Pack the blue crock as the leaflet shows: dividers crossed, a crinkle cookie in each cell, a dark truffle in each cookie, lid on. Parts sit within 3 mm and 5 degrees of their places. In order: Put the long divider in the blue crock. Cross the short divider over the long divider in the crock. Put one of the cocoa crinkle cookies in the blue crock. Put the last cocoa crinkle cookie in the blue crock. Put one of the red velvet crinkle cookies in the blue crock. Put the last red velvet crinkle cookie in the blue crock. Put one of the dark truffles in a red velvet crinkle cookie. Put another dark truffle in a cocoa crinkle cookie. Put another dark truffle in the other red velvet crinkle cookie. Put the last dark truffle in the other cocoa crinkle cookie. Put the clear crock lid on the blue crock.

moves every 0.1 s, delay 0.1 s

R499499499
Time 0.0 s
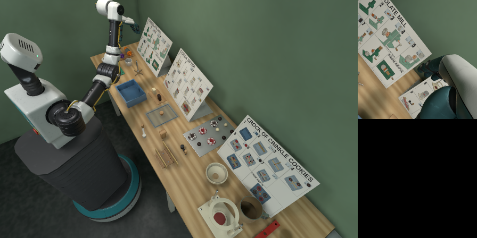C553 R427663529500600500564500577096t515488623i521606624m504606625r487607622l472604602e410673455

R498496499
R498490499e500491499
R498482499e499482497
R498475498e499474496
R498471499e499469495
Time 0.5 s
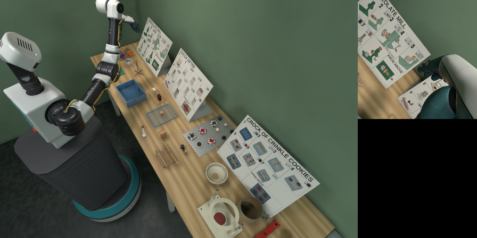C553 R427660529500600500564500577096t515488623i521606624m504606625r487607622l472604602e410669454

R498469499e500467496
R499470500500500499500e500468496
R499478500e499477497
R499483500e499481498
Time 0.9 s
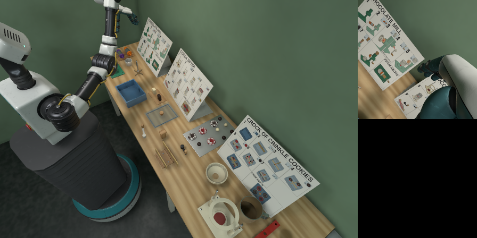C553 R427648528500600500564500577096t515488623i521606624m504606625r487607622l472604602e410656453

R499481500e499481498
R499479499e499479498
R498477499e499477498
R498476499e499476498
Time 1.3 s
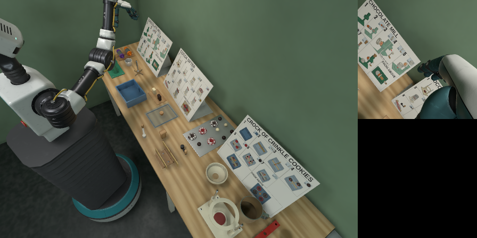C553 R427641528501600500564500577096t515488623i521606624m504606625r487607622l472604602e409648452

R498475499e499475498
R498473499e499474498
R498474499501500499500e499477499
R498480499e498483499
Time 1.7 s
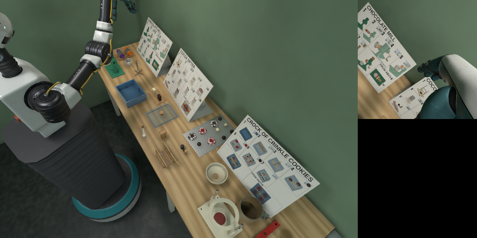C553 R427630528501600500564500577096t515488623i521606624m504606625r487607622l472604602e409636451

R498489499e498491500
hold
hold
hold
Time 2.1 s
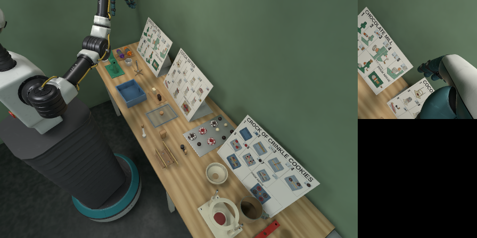C553 R427626528501600501564499577096t515488623i521606624m504606625r487607622l472604602e408634451

hold
hold
hold
Rr500498500
Ri501500500m501500500r500475500l501490505
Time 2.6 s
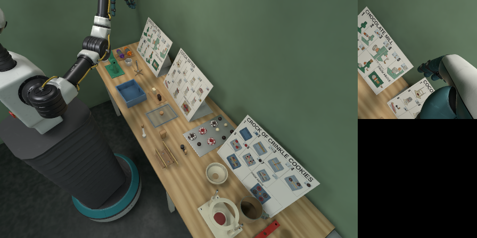C553 R427626528501600501564499577096t515488623i521606624m504606625r487607622l472604602e408634451

Ri502500500m502500500r501445484l504460505
Ri502500500r502442458l507438483
Rr502463447l506449456
Rl503477457
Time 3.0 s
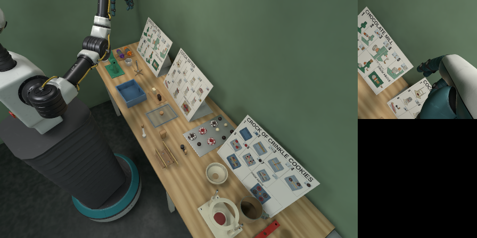C553 R427626528501600501564499577096t515488623i523605624m506606625r489544592l477549597e408634451

Rl500498475
Rr500501497l500501494
Rt500506501i500491501m500493500r500500498l500501496
R498499499t500512501i500485501m500488500
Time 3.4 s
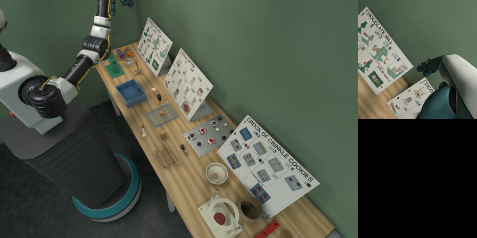C553 R427626528501600501564499577096t515488623i523606624m506606625r490540567l478538562e408634451

Rt500514501i501486500m500488500
Rt500513500i501489500m500488500
Rt500513500i500488500m500488500
Rt500513500i500487500m500488500
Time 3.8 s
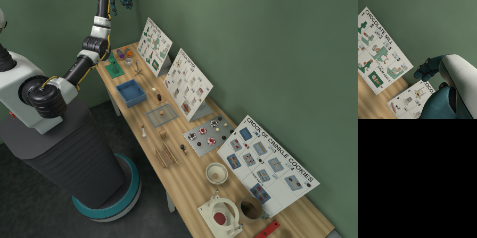C553 R427626528501600501564498577072t515503624i524588625m506592625r490540566l478539560e408634451

Rt500512500i500488500m501488500
Rt500510500i500488500m501488500
Rt500509500i500488500m500488500
Rt500509500i500495500m500488500
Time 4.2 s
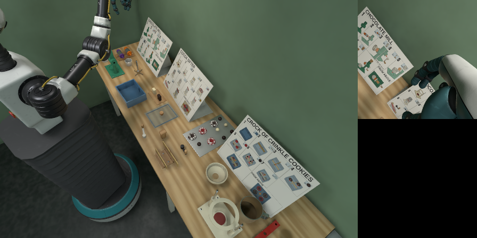C553 R427627528501600501564499577042t515518624i524573625m507576625r490540566l478539560e408634451

R497497499t500509500i500495500m500495500
Rt500503500m500495500
Rt500504500
Rt500505499i499497499m500496499
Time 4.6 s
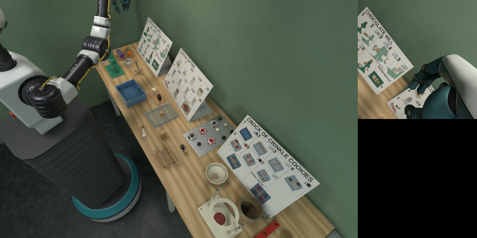C553 R426626528501600501564499577023t515527625i524564626m506566626r490540566l478539560e408634451

Rt500502500i500500499m500499500
Ri500501500
B499501501
B494506502
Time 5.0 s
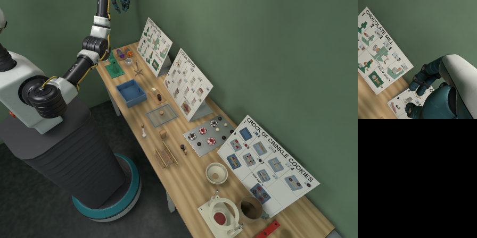C553 R426626528501600501564499577019t515530624i524563625m506563625r490540566l478539560e408634451

B488513505
B481520508
B475526511
B470532513
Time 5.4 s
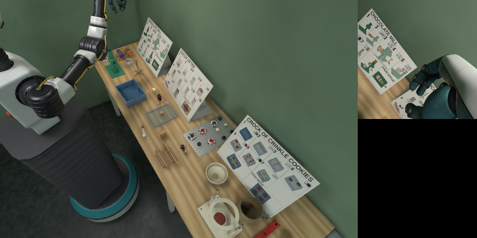C553 R416626529501600501563499578019t515529624i524564625m506564626r490540566l478539560e395634452

B467535515
B465537515
B465537515
B467535515
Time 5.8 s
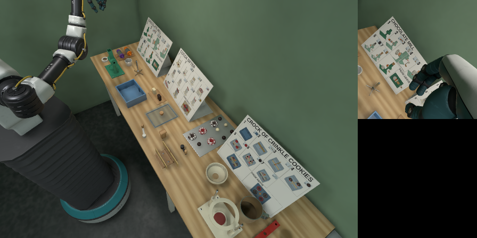C553 R392626530502600501560498580019t515529624i524564625m506564626r490540566l478539560e378634452

B469533514
B472530512
B478524510
B484517508
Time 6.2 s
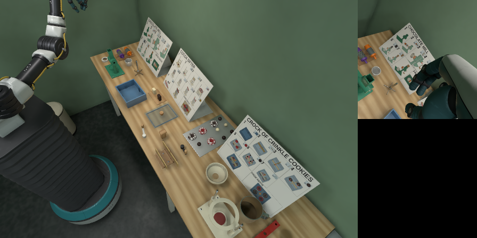C553 R367626531502600501557498582019t515529624i524564625m506564626r490540566l478539560e357634452

B491510504
hold
hold
hold
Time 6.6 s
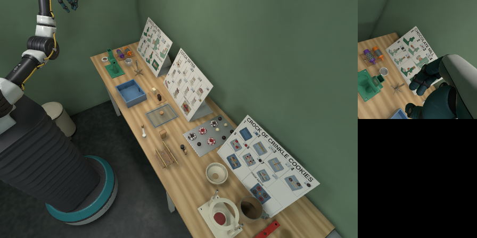C553 R358626530502600501555498583019t515529624i524564625m506564626r490540566l478539560e349634452

hold
R495497498500500500500
hold
hold
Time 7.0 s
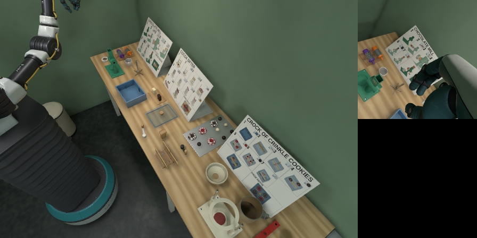C553 R360626531501600501556499583019t515529624i524564625m506564626r490540566l478539560e350634452

hold
hold
hold
hold
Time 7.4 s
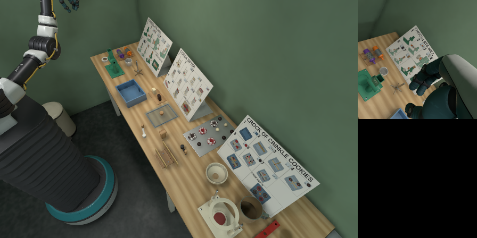C553 R359626530501600501556499583019t515529624i524564625m506564626r490540566l478539560e349634452

hold
R500500499500501500500
R504504500500503500500
R510509501500506501500
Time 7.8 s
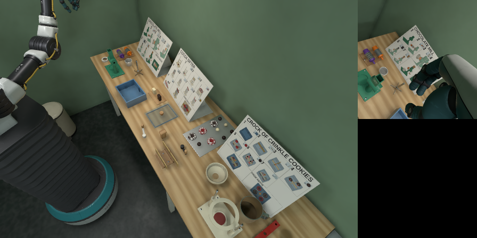C553 R359626530501600501556499583019t515529624i524564625m506564626r490540566l478539560e350634452

R515514501501509502500
R521519500501512502500
R525524499501515502500
R530529499501517501500
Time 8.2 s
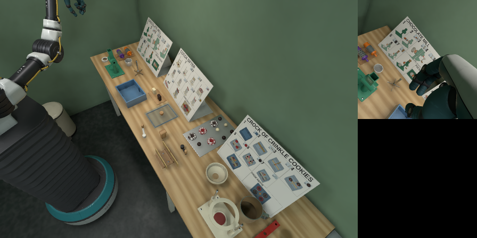C553 R367633531499600502567500574019t515529624i524564625m506564626r490540566l478539560e351638452

R534533497501520501500
R539539495501522501500
R544544491501525500500
R548549487501527498500
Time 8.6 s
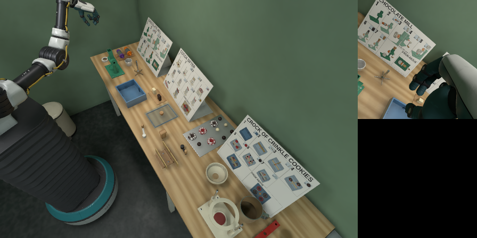C553 R381647530497600504585500553019t515529624i524564625m506564626r490540566l478539560e354646450

R551552482502529497500
R554556476503530495500
R558558470503532492500
R562560462503533489500
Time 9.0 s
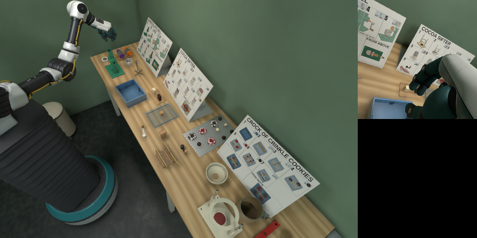C553 R402669522504600507599495516019t515529624i524564625m506564626r490540566l478539560e358660446

R567558455504532485500
R574556447506531480500
R579548440508528474500
R583540434509524469500
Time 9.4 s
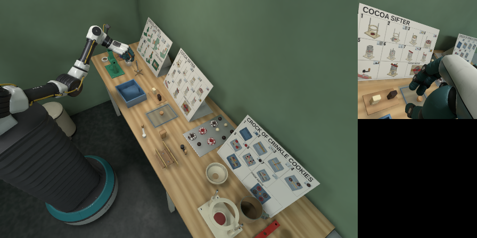C553 R431692503528596507593475473019t515529624i524564625m506564626r490540566l478539560e363677437

R581527433508517465500
R579515434508510462500
R573504438507502462500
R565496443506494463500
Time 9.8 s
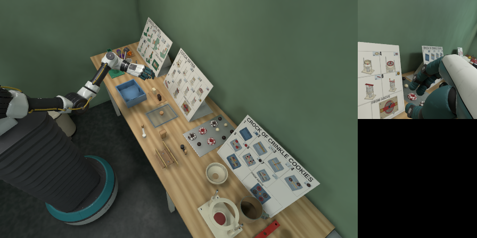C553 R468701474574567507561438451019t515529624i524564625m506564626r490540566l478539560e372695414

R554492450503488467500
R544491457501482470500
R534492464499478475500
R525495469496474480500
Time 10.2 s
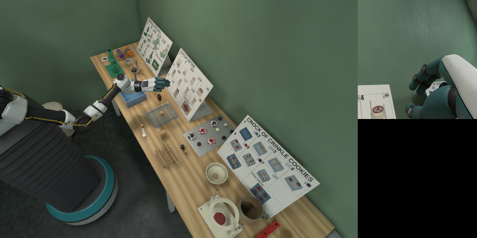C553 R486698458590536523543420459019t515529624i524564625m506564626r490540566l478539560e378700397

R518500472493472486500
R512506475490471492500
R506512476488471498500
R502518475486472503500
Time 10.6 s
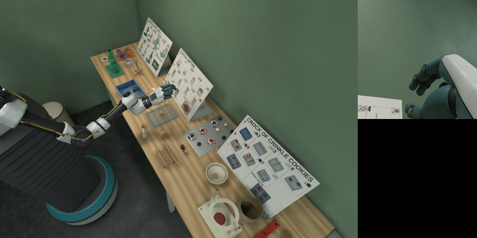C553 R493700448578527556541409487019t515529624i524564625m506564626r490540566l478539560e386700370

R499523473484474508500
R497526471482478512500
R495528467480481515500e512478458
R494528464479485517500e510478461
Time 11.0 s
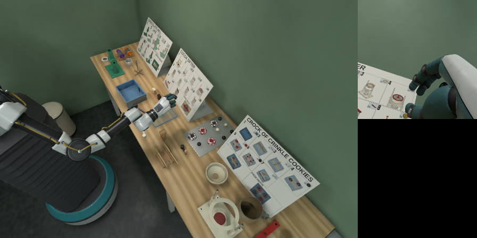C553 R492710439556548568550416518019t515529624i524564625m506564626r490540566l478539560e390695356

R494528460478489518500
R494525458478493519500
R494521456478496519500
R495517456478500518500
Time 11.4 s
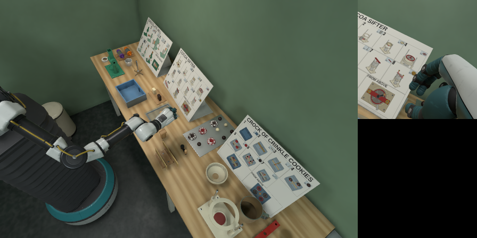C553 R490723422530577556564440548019t515529624i524564625m506564626r490540566l478539560e393686342

R496514456479502516500
R497511457480504514500
R498507458481506512500
R499504461483507511500
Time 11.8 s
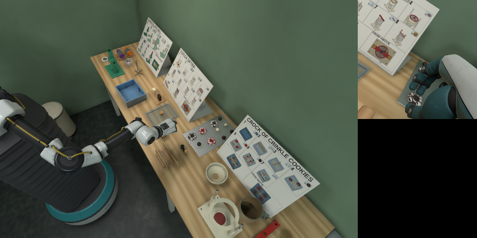C553 R488730403513594531576470558019t515529624i524564625m506564626r490540566l478539560e396675333

R499501465485507509500
R500498470486507507500
R500497474488506505500
R500496478490506504500
